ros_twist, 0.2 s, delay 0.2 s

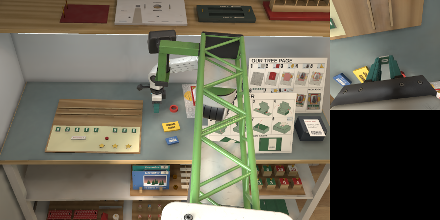R 746 249 848, 0 0 -100, 99 14 0, 25. Base. Camera -689 107 2225, 72 5 -69, 10 -99 3

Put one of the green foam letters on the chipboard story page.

twist: {linear: {x: 0.095, y: -0.277, z: 0.002}, angular: {x: 0.01, y: 0.00, z: 0.05}}
gripper: {position: 0.020}
cmd_vel: {linear: {x: 0.000, y: 0.000}, angular: {z: 0.00}}
